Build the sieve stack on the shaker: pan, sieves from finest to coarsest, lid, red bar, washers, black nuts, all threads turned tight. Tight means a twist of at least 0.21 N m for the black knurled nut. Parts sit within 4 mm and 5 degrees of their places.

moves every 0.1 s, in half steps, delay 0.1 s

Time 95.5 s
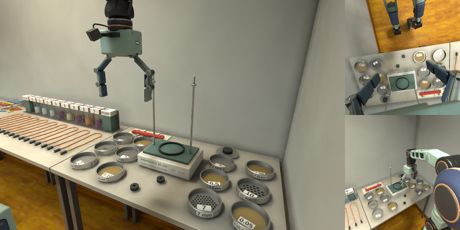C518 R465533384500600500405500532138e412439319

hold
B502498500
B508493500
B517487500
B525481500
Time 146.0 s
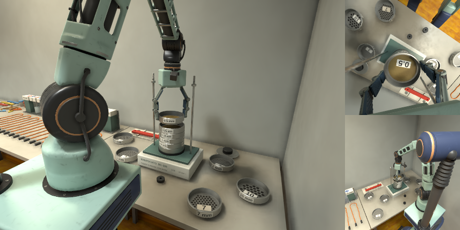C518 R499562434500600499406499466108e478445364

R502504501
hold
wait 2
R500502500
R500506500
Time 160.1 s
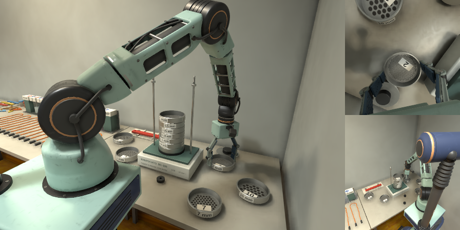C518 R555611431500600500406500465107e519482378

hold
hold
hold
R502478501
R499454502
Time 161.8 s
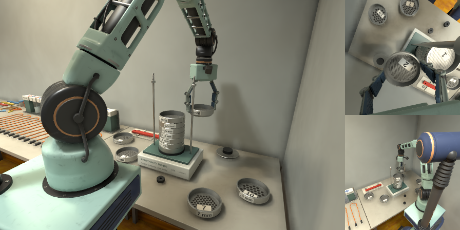C518 R529554445501600500406501466107e494455372

R400476485
R403488469
R417494458
R437498457
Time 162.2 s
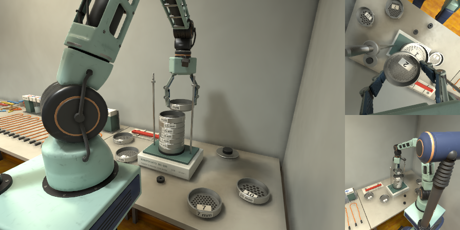C518 R507550441500600500406501466107e482447366

R464510469
R482520484
R495516496
hold
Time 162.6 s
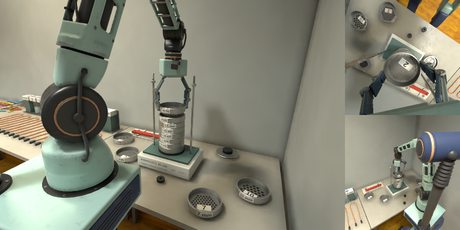C518 R500552435500600500406500466107e475444361

hold
R501498498
hold
R500502500
R500508500
R500514500
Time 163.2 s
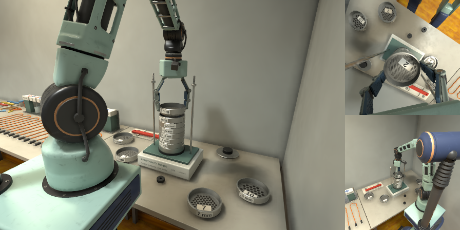C518 R500553435500600500406500466107e476444361

R500518500
hold
R500504500
hold
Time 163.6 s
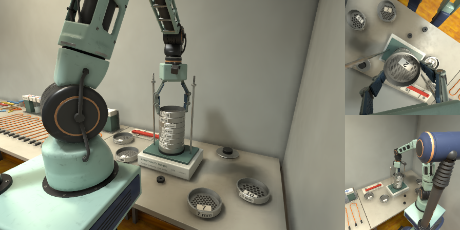C518 R500556435500600500406500466107e477444362

hold
R500502500500500500519
hold
hold
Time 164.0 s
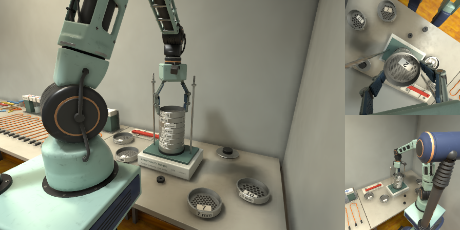C518 R500556435501600500406500466110e477444362

hold
hold
hold
R500488500
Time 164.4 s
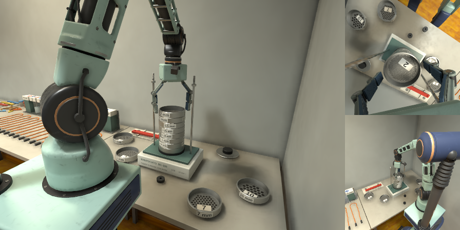C518 R500556435500600500406500466126e477444362

R500470500
R490458502
R478460505500498500500
R457466513500496500500
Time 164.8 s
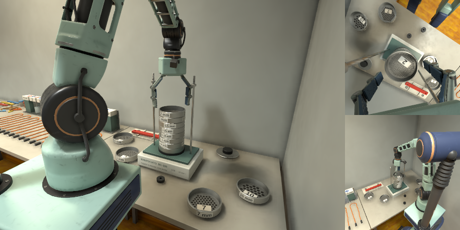C518 R499549435500600500406500466126e474443360

R436470529500494500500
R423478544500494500500
R421490556499494502500
R428508559499494502500
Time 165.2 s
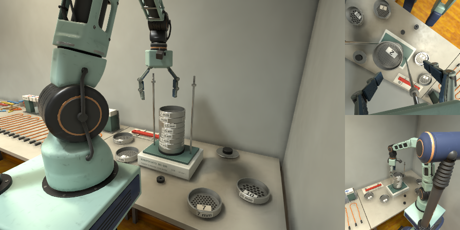C518 R484544442501600500408501462126e470443361

R433530556
R440552543
R444572526e513522546
R448586511e510522540
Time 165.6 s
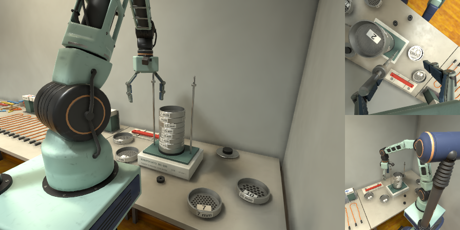C518 R470552453500600499409500460126e473447372

R454590498e504518535
R458590488503502500500e500518534
R462592483501504498500
R462594480500504500500
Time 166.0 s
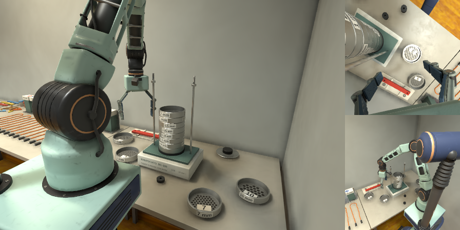C518 R460572452500600500408500461126e474452381

R464594480502506501500
R467592480
R467590480500504500500
R472578484500504500500
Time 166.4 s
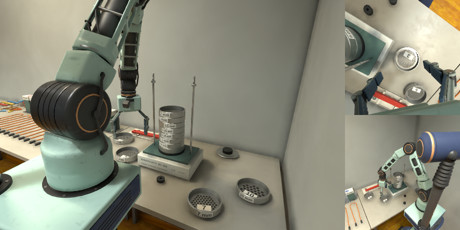C518 R452593448500600500407500464126e472458391

R481564489
R492544493
R498522499
R500508500
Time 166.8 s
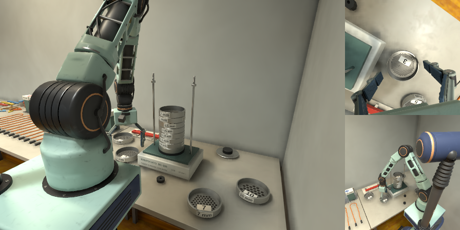C518 R449605446500600500406500465126e469464400

hold
hold
hold
R501512498
R500526497
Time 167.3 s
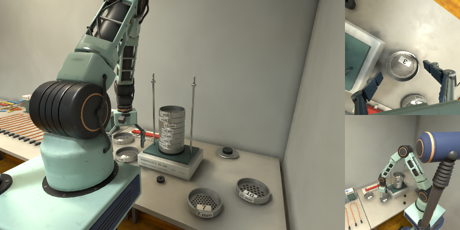C518 R449605446500600500406500465126e469464400

R498530499
R500524500
R500514500
R500504500
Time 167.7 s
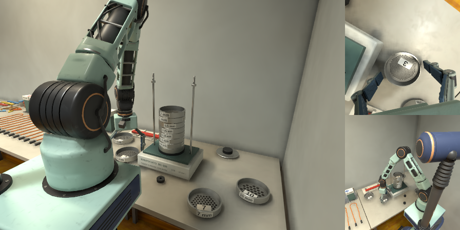C518 R449611446500600500406500465126e468467404

hold
R500498500501500498469
R500500500
hold
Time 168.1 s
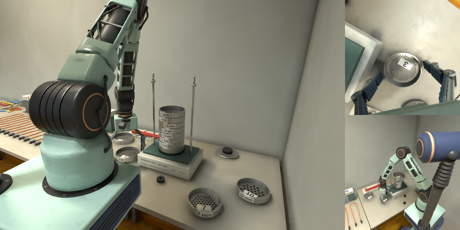C518 R449611446500600500406500465125e468468404

hold
hold
hold
hold
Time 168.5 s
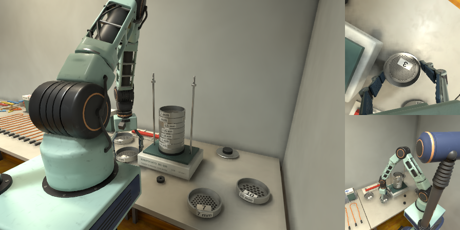C518 R449612446500600501406500465108e467467404

hold
R500480500
R501456498
R505432491499502502500
R510416482
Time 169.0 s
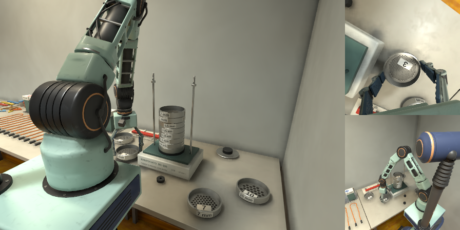C518 R449607446500600501406501465108e468465401

R518410470
R524408460
R528406455
R529406457
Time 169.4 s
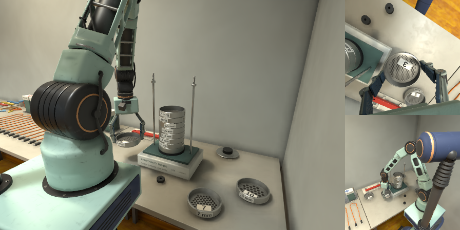C518 R453588439500600501406500466108e470452385

R527406460499500502500
R528406464
R536404465
R541408467
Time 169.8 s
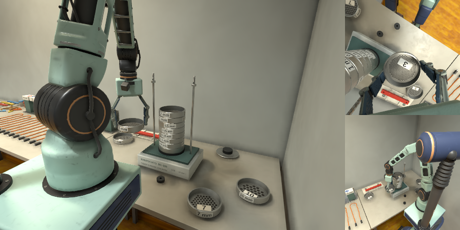C518 R459568430500600501406500466108e465442363

R555418473
R569428480
R584446491
R595468503
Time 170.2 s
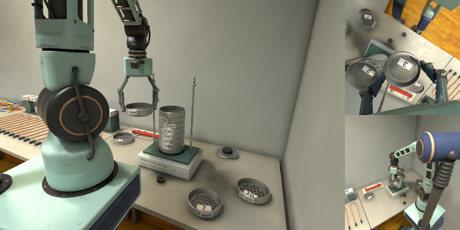C518 R471549424500600500406500466108e455438348

R599486519
R596494535
R577498542
R556502542e554516533
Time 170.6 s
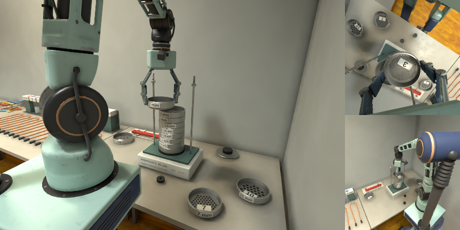C518 R491545428499600499406499466108e464440353

R532512530
R515520516
R503514505
hold
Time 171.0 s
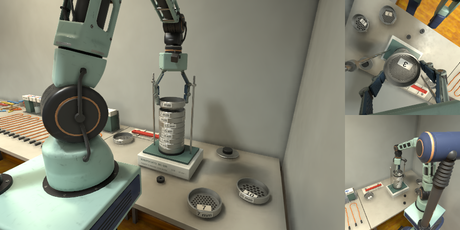C518 R500547434499600500406499466108e473443359

hold
hold
R500502500
R500506500500498500500
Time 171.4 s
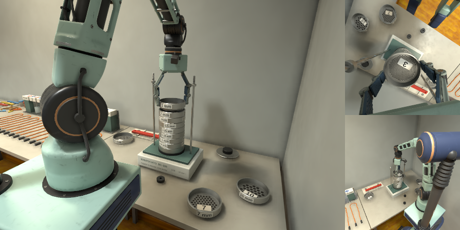C518 R500548434500600500406500466108e473443359

R500514500
R500518500
R500512500
R500504500
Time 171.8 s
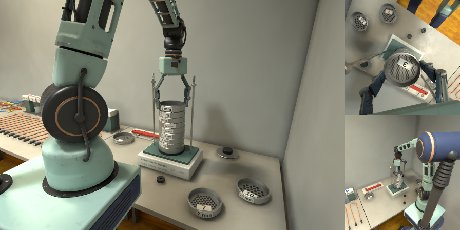C518 R500551434500600500406500465108e474443360

hold
hold
R500502500500500500518
hold
hold
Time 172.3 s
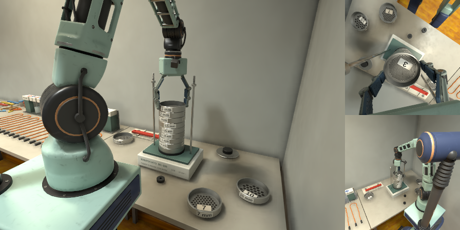C518 R500551434501600500406501465111e474443360

hold
hold
hold
R500490500
R500470500
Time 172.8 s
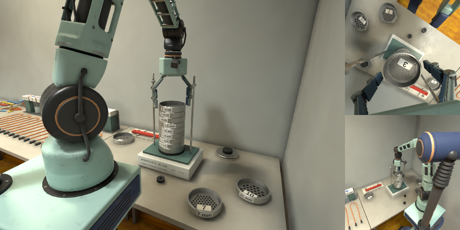C518 R500551434500600500406500465126e474443360

R492460503
R478466507
R454478516
R431488531
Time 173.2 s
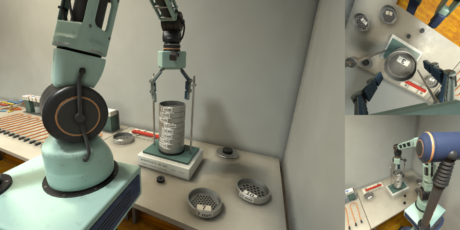C518 R498544435500600500406500465126e471442359

R418498546
R418510559
R423524566
R427540567
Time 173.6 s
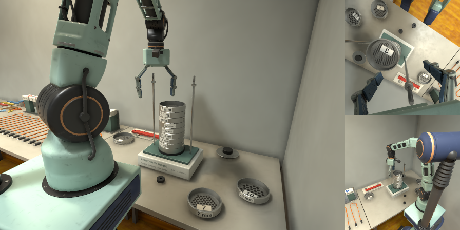C518 R482543445501600500406501465126e470443364

R434554562
R439564556502502501500
R442570553
R442574553
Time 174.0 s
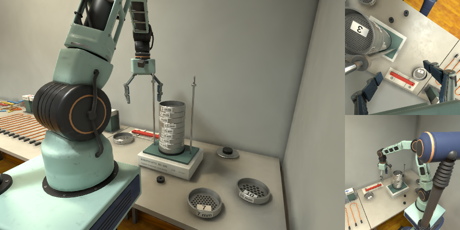C518 R467554458500600500406500466126e473450379

R443574551e500546571
R443574551
R446572551
R443574551
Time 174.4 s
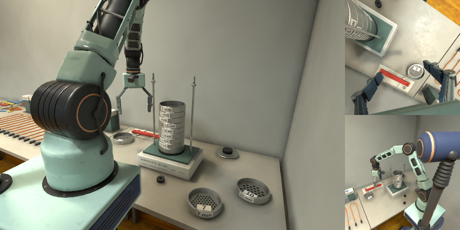C518 R454570470500600499406500466126e472460395

R444574550501500498500
R446576551
R448574548
R451576545
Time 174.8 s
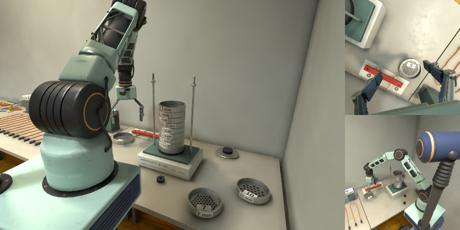C518 R441587481500600499406500466126e465474410

R462572536
R479562519
R493542508
R500522503
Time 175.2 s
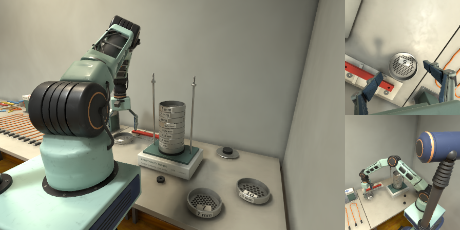C518 R433602489500600499406500466126e459488419

hold
R500502500
hold
hold
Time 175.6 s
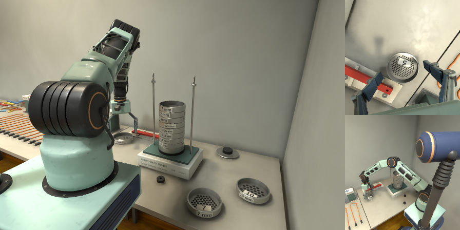C518 R433605489500600500406500466126e459489420

R500512503
R498524506
R498528506
R499524502
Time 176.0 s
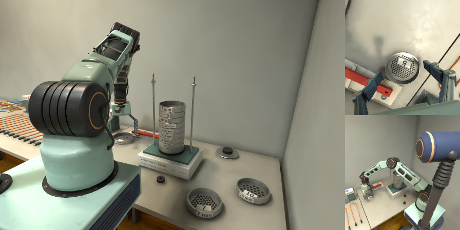C518 R433609490500600500406500466126e458491421

R501514498
hold
R500500500
R500500500500500500469
hold
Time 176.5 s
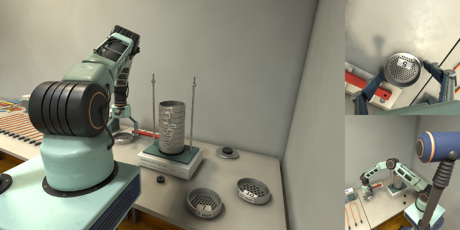C518 R433611490500600500406500466126e458493422

hold
hold
hold
hold
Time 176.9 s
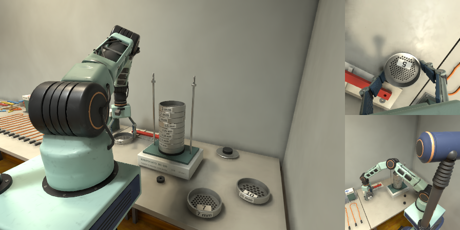C518 R433611490500600500406500466107e458493422

hold
hold
R500478500
R503454500
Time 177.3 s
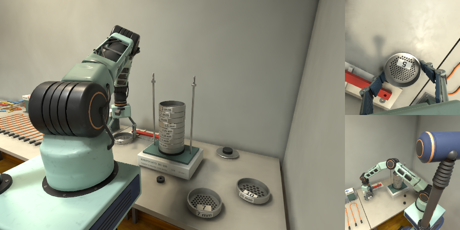C518 R433611490500600500406500466107e458493422

R518432494e521460479
R536424489
R560420483
R571422479
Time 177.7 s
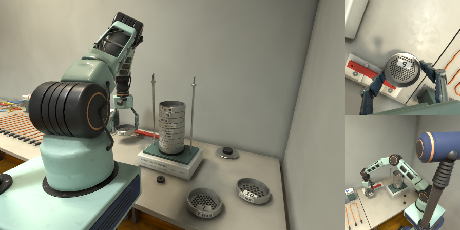C518 R438596488500600501406500466107e462485417

R576424476
R577426474
R577426474
R577424474
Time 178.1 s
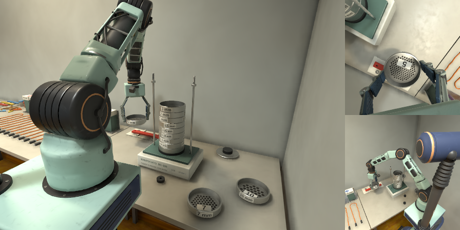C518 R455580483500600501406501466107e471472407

R577426474499500502500
R579426473
R579428473
R579428470
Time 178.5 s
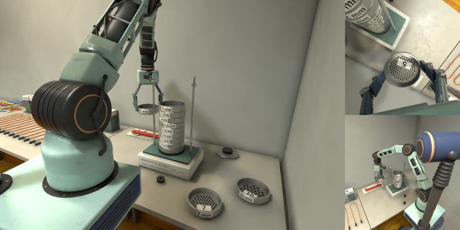C518 R473563476499600500406500466107e478463396

R577432466
R578432461e522474453
R579434454
R577442447
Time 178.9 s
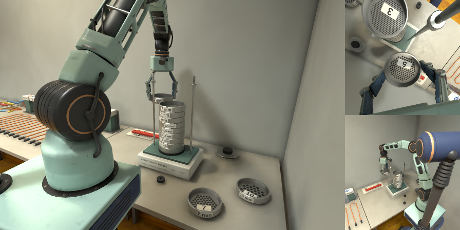C518 R490548468500600501406500466107e482457385

R567450437
R559458424
R536472415
R512486413
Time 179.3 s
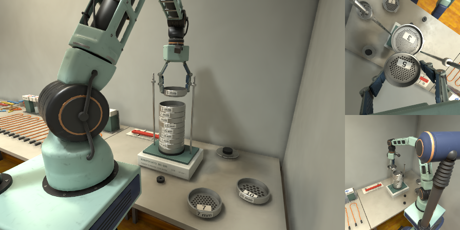C518 R504538453500600501406500466107e483450373

R488500419
R476512427
R478522452
R490524478
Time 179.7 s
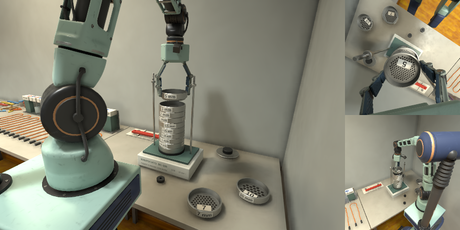C518 R501539436500600500406501466107e473443359

R498518493499498502500
hold
hold
hold
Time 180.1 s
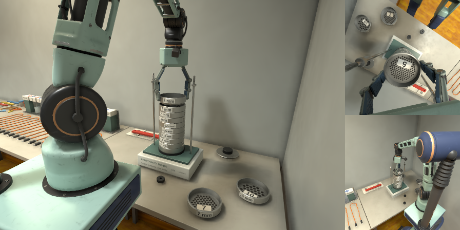C518 R500542434500600500406500465107e472442358

R499502502
R500506500
R500514500
R500518500
R500512500
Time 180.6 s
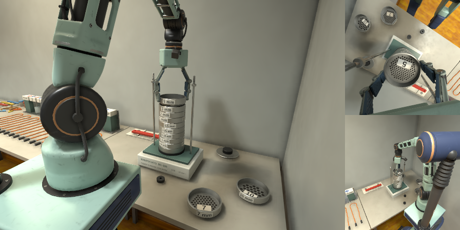C518 R500544434500600500406500465107e473442358

hold
hold
hold
R500502500500502500519
hold
